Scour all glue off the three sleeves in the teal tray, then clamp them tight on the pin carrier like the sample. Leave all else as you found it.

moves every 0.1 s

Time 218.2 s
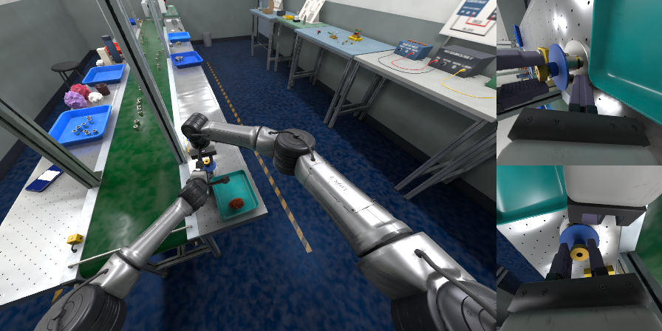C550 R454629367500600501402501480029e528578332 L451639359496555583503584445000e421603245 E462550

R500503497500561500500
R500503497500561500500
R501503497499561500500
R502503497499561501500
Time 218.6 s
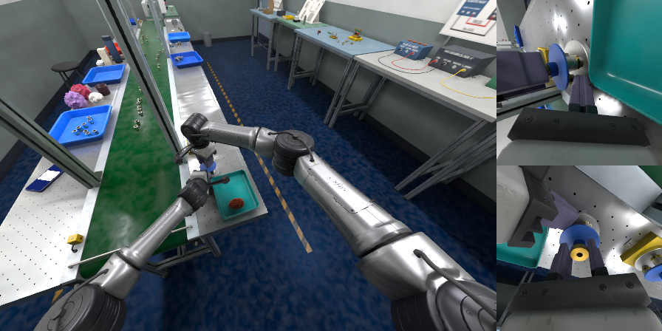C550 R454629367500600500422500562029e528579332 L451639358496555583503583445000e421603245 E462550

R502503497499561500500
R502503496499561500500
R502503496499561499500
R503503495499560499500
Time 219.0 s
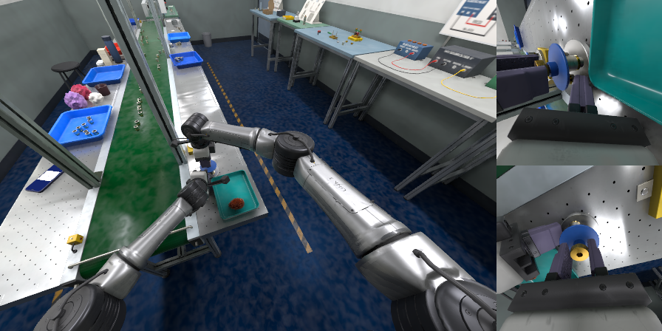C550 R454629367500600501497499600029e528579332 L451639358497555583503583445000e421603245 E462550

R502503495499561500500
R502504494498561500500
R502504494498561500500
R501504494498561500500
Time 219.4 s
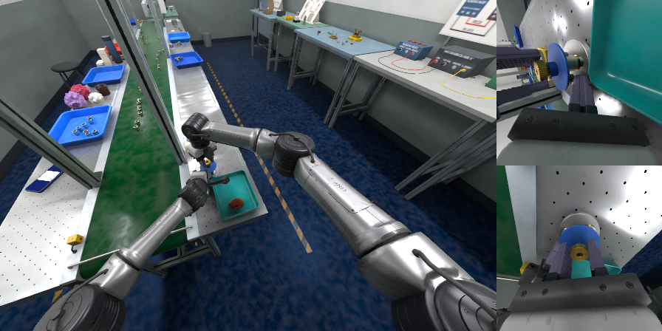C550 R454628367500600502575499566029e529580332 L451640358496555583503583445000e421603245 E462550

R501504493498560500500
R501504493498560501500
R500504493498560501500
R500505494498561501500e499509499
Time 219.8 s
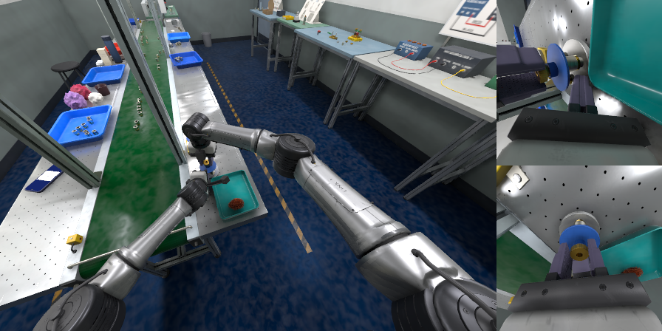C550 R454628367499600501599501486029e529581332 L451639358496555583503583445000e420603245 E462550

R499505494498561500500
R499505494498561500500
R499505494499561500500
R498504494499560500500
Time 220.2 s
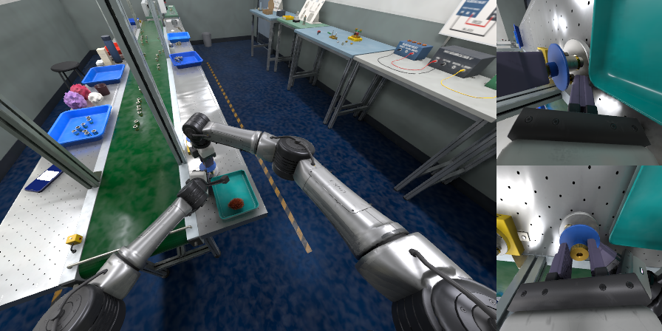C550 R455628367500600502553502415029e529583332 L451639358496555583503583445000e420603245 E462550

R498504494499560500500
R497504494498551501500
R497503494498530501500
R497503494499510500500
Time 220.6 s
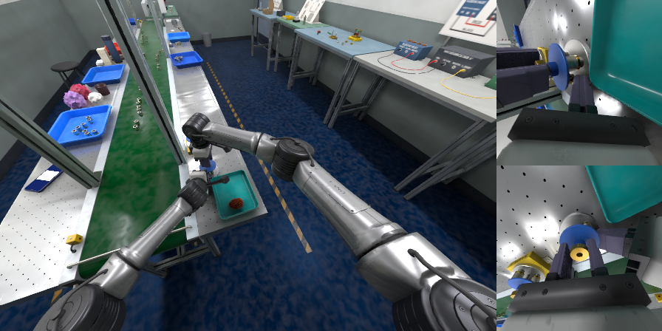C550 R455629367500600501498501400029e529585331 L451639359496555583503583445000e420603245 E462550

hold
hold
R500501498500500500500
hold
hold
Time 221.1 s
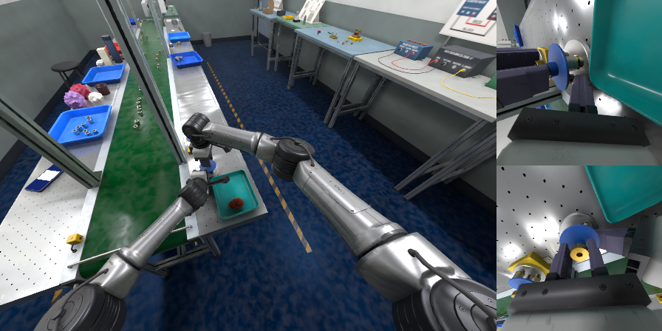C550 R455629367500600502498502400029e529584331 L451639359496555583503584445000e421603246 E462550

L500508498
R500501499
hold
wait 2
R500501499500500500500
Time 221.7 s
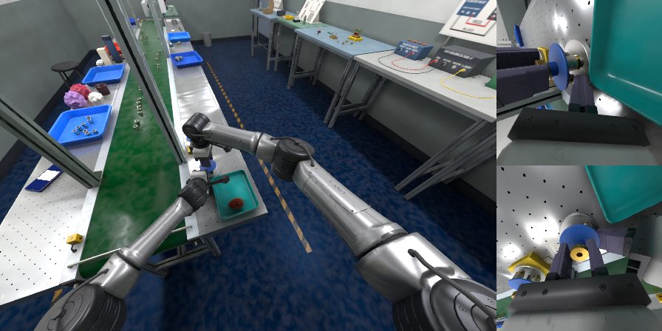C550 R455629367500600501498501400029e529584331 L451639359496555584503584445000e421603246 E462550

hold
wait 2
R501500498500500500510
R501500498500500500509
hold
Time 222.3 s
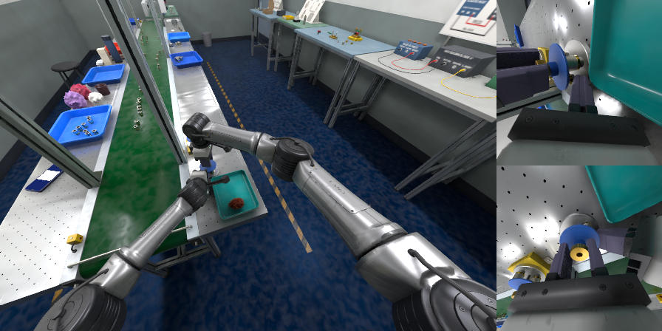C550 R455629367500600501498501400029e529584331 L451639359496555584503584445000e421603246 E462550

hold
hold
R501501499
R501501499500499500500
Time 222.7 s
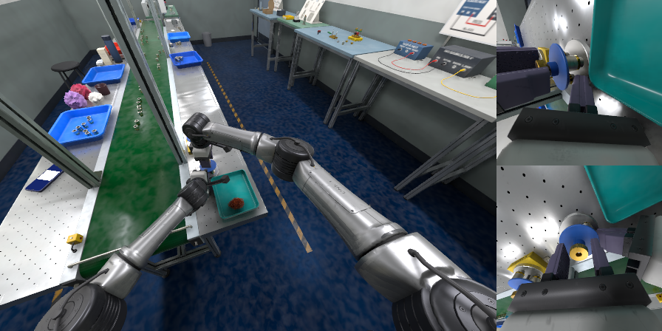C550 R455629367500600501498501400038e529584331 L451639359496555584503584445000e421603246 E462550

R499501498499483501500
R498501495499460500500
R498501495500445500500
R499500497500440500500
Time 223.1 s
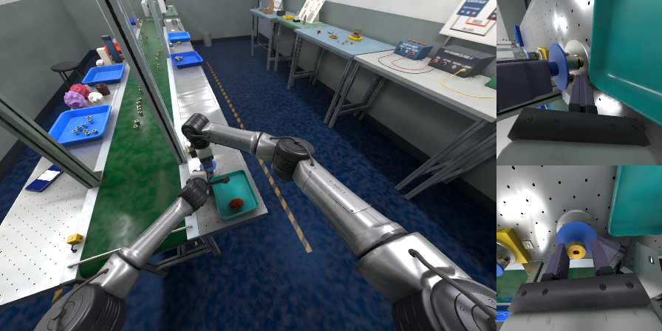C550 R454629366499600500554501416038e529584331 L451639359496555584503584445000e421603246 E462550

R500501498500440500500
R501501499500440500500
R501501499500440500500
R501500499500440500500
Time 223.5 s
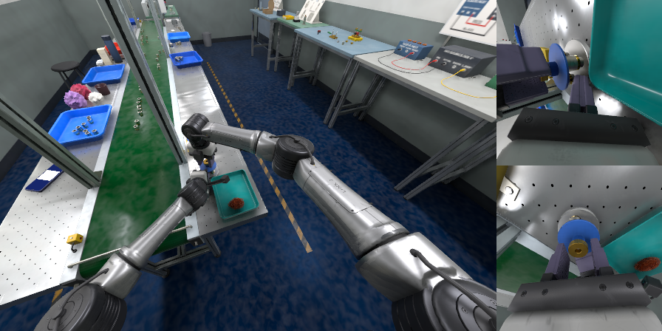C550 R454629366500600500599500487038e529582332 L451639359496555583503584445000e421603246 E462550

R501500499500440500500
R501501499500440500500
R501501499500441500500
R500500499500440500500
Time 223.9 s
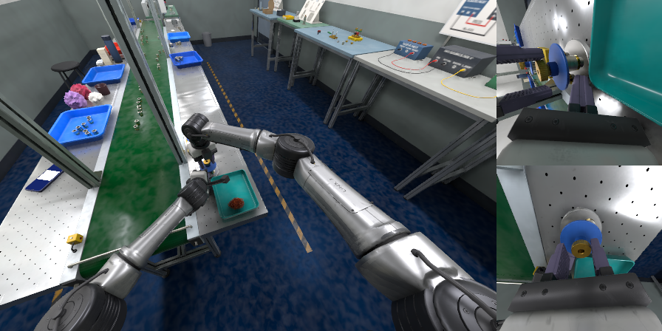C550 R454629366500600500574500567038e529581332 L451639359496555583503584445000e421603246 E462550

R500500499500440500500
R500501498500440500500
R500501498500440500500
R500501498500440500500
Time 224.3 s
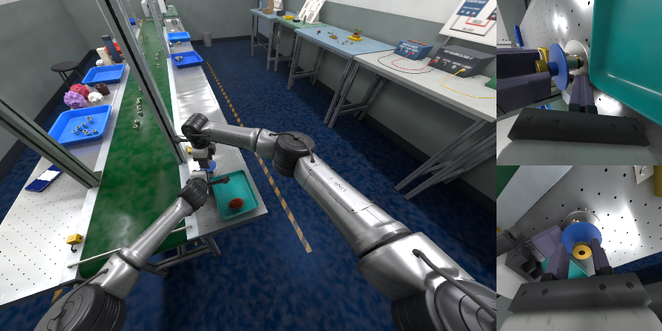C550 R454629366500600500496500600039e528580332 L451639359496555583503584445000e421603245 E462550

R500501498500440500500
R500501498499440500500
R500501498499440500500
R500500498500441500462
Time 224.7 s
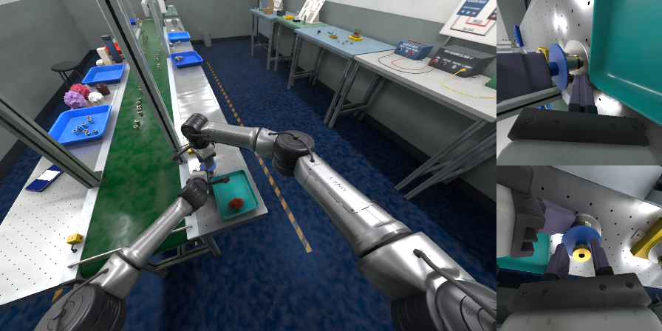C550 R454629366500600500421500561038e528579332 L451639359496555583503584445000e421603246 E462550

R501500499500458500500
R501501499500481500500
hold
hold
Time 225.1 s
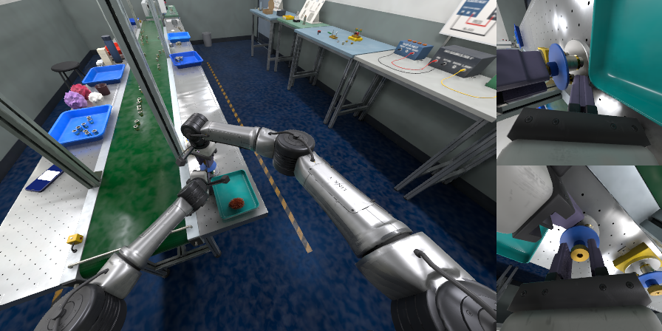C550 R454629366500600500407500537029e528579332 L451639359496555583503584445000e421603246 E462550

hold
hold
R502502498500517500500
R502503498499540500500
R502503498499555500500
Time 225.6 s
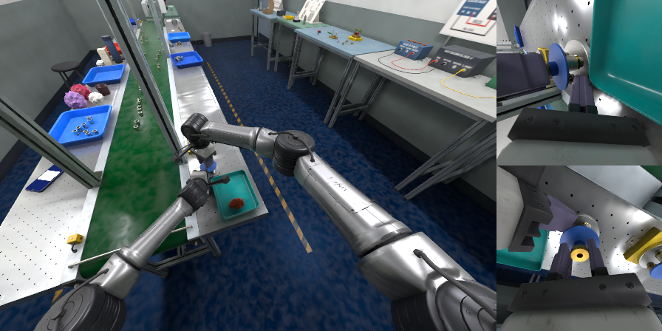C550 R454629366500600500426500568029e528579332 L452639359496555583503584445000e421603245 E462550

R502503497499559500500
R503503497499559499500
R503504496499558499500
R503504495499559499500
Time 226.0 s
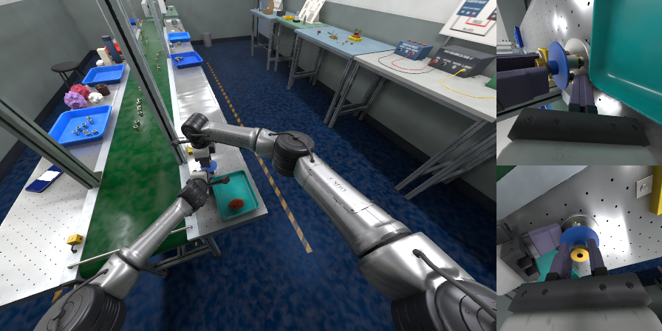C550 R454629367500600501501499600029e528580332 L452639358497555583503583445000e421603245 E462550

R502504494499559500500
R502504494498559500500
R501504493497559500500
R500504492497559500500
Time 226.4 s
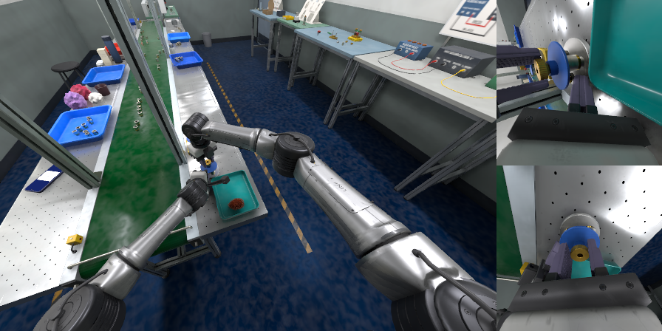C550 R454628367500600501575499566029e528580332 L451639358496555583503583445000e421603245 E462550

R500505492498558501500
R499505492498552501500
R499505493498544501500
R498505493498538500500
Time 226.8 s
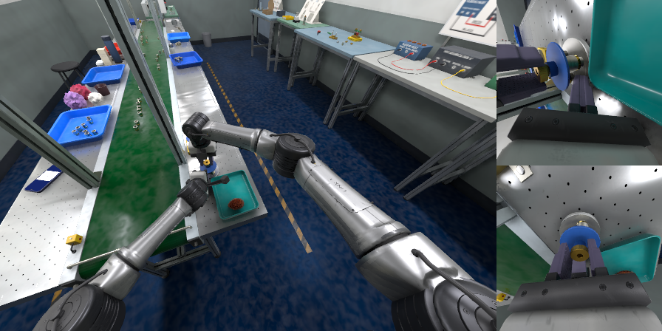C550 R455628367500600501600500502029e529581332 L451639358496555583503583445000e420603245 E462550

R498505493499537500500
R498505493499537500500
R498506493499537501500
R498506493498537501500
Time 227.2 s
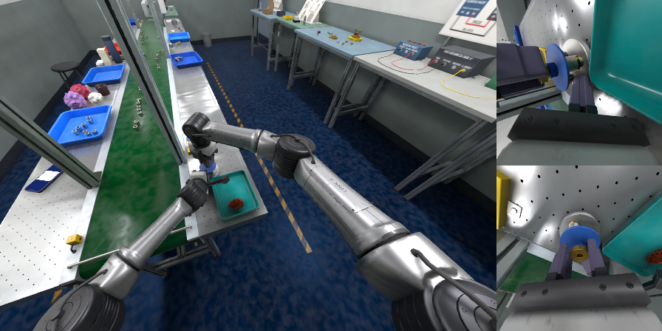C550 R454628367499600501587501451029e529582332 L451639358496555583503583445000e420603245 E462550

R498505493498537500500
R498505493499536500500
R497505493499536500500
R497504493498537500500
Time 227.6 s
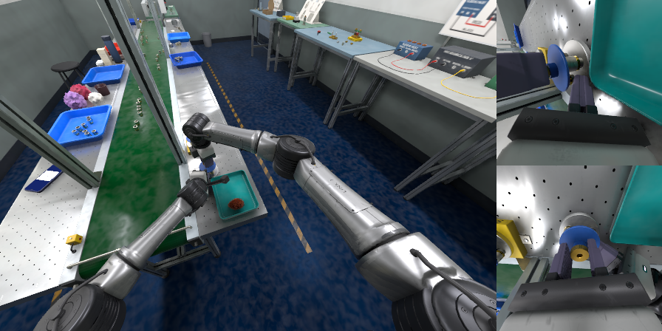C550 R455629367499600502551502414029e529583332 L451639359496555583504584445000e420603245 E462550

R497504493498537500500
R497504493499536500500
R497503493499536500500
R497503494499526501500
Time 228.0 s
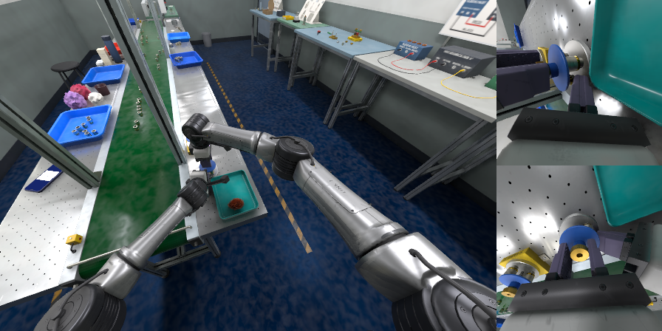C550 R455629367500600502503502400030e529583331 L451639359496555583503584445000e421603245 E462550

R497503494498512501500
hold
hold
R498501497499501500500
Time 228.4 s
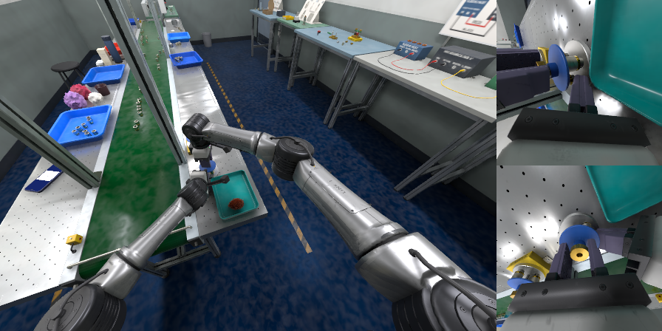C550 R454629367500600501498501400029e529584331 L451639359496555583503584445000e421603245 E462550

R497500499499501500510
R497500499499501500509
hold
hold
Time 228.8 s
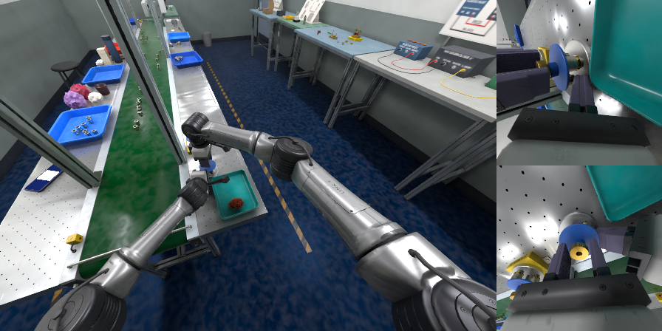C550 R454629367500600500498500400038e527583331 L451639359496555584503584445000e421603246 E462550

hold
hold
R502501499500496500500
R501501499500476500500
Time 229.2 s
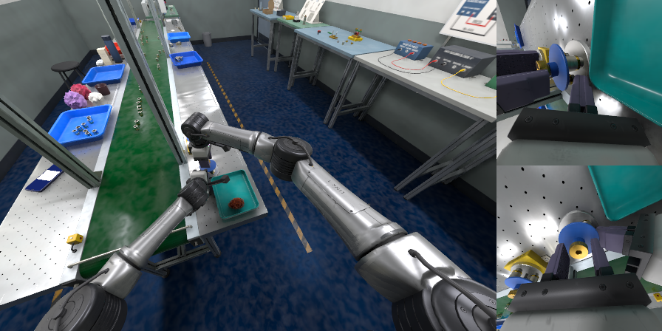C550 R454629367500600500503500400038e527583331 L451639359496555584503584445000e421603246 E462550

R501501499500454500500
R501500499500443500500
R501500499500440500500
R501501499500440500500
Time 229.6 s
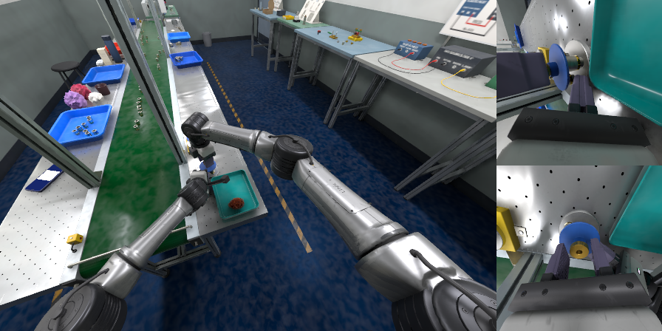C550 R454628367500600500575500434038e527582331 L451639359496555584503584445000e421603246 E462550

R501501499500444500462
R501500499500464500500
R500501498500486500500
hold
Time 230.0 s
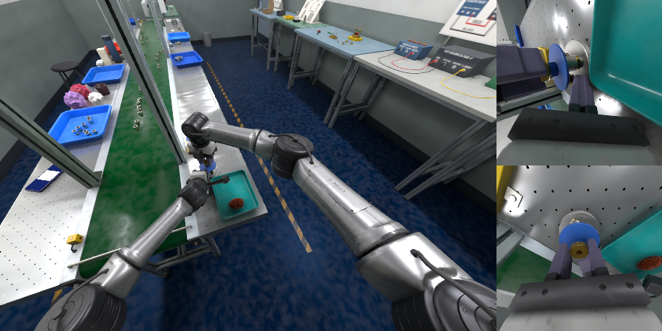C550 R454628367500600500596500472030e528581331 L451639359496555584503584445000e421603246 E462550

R500501498
hold
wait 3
R500502498500515501500
R500503499500529501500
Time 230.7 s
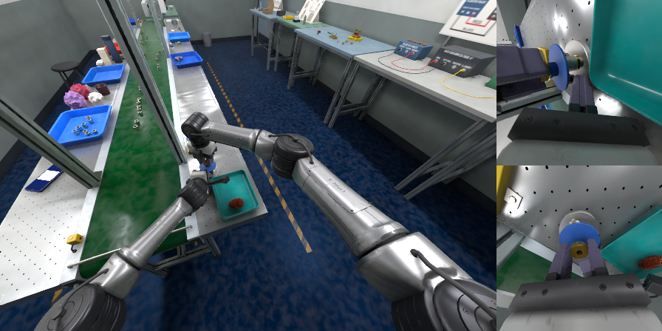C550 R454628367500600500594500465029e528581331 L451639359496555584503584445000e421603245 E462550

R500503498499536501500
R500503498500537500500
R500503499500538500500
R500503499500538500500
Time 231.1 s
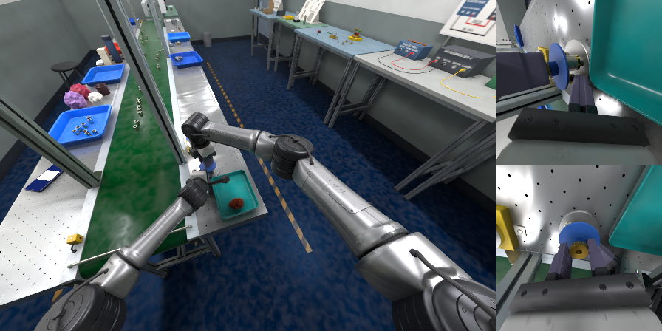C550 R454629367500600500565500424030e528582331 L451639359496555584503584445000e421603246 E462550

R500502499500537500500
R500502499500537500500
R501502499500538500500e501507498
R501502499500535500500
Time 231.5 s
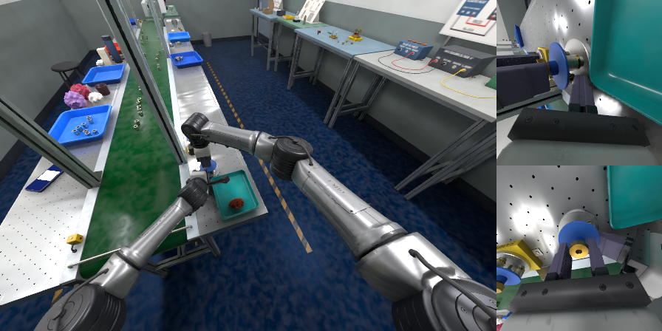C550 R454629367500600501517501401030e527584331 L451639359496555584503584445000e421603245 E462550

R501502498500522500500
hold
hold
hold
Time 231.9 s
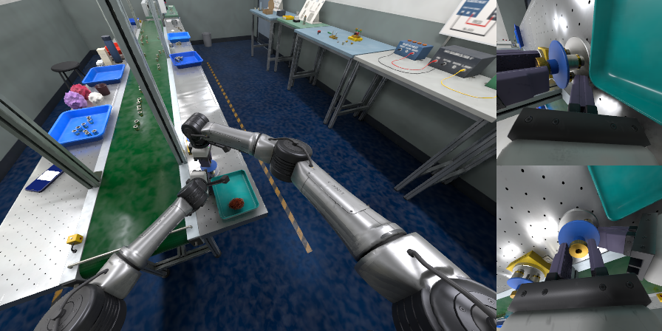C550 R454629368500600501498501400029e527584331 L451639359496555584503584445000e421603245 E462550

R500502498499500500515
hold
hold
R500502498500500501500
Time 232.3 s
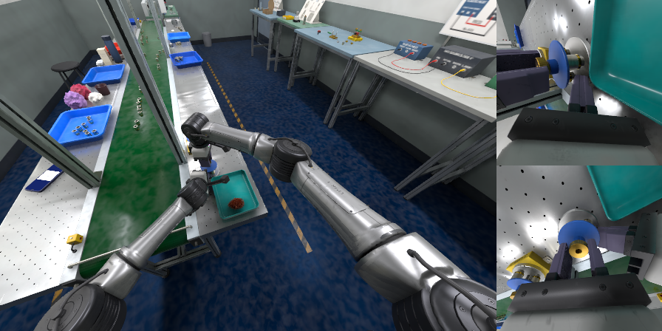C550 R454629368500600500497500400034e527584331 L451639359496555584503584445000e421603245 E462550

R501501498
hold
R501499499500500500526 L501507498
R501491499 L501502497
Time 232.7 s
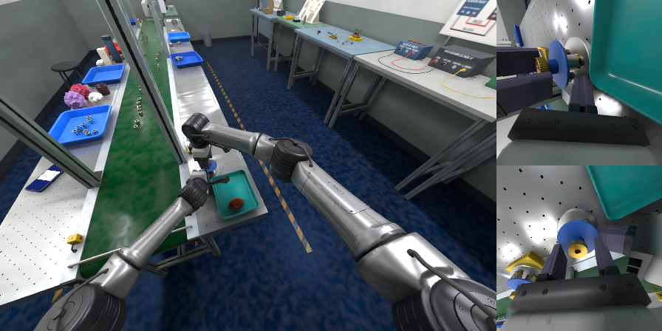C550 R454629367500600500497500400053e528585331 L451639359496555583503584445000e421603246 E462550

R501481499 L501496496
R504469499502498501500 L500493489
R507462499505496503500 L498489481500500500525
R515462500512491507500 L499485473
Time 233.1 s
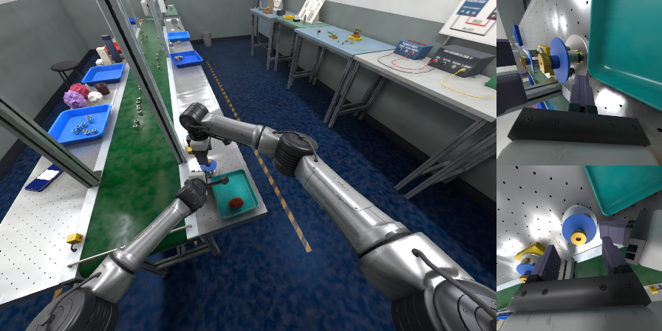C550 R455617367497600504500504400070e531579333 L451637354496556583503583444000e417602243 E462550

R523467498518486510500 L501480468
R530473496522483512500 L503479467
R531475495523482512500 L504480470
R527479496520483511500 L502484478
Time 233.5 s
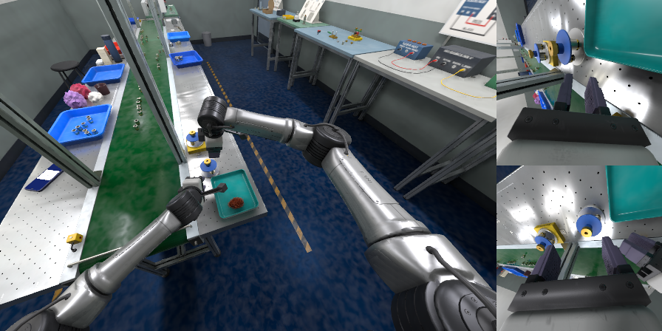C550 R466604366478593531519535408070e555577339 L452628341496556583503583444025e407601236 E462550

R521482496516486510500 L501489485
R515488498512490507500 L500495493
R510492498508494504500
R505496500504497502500
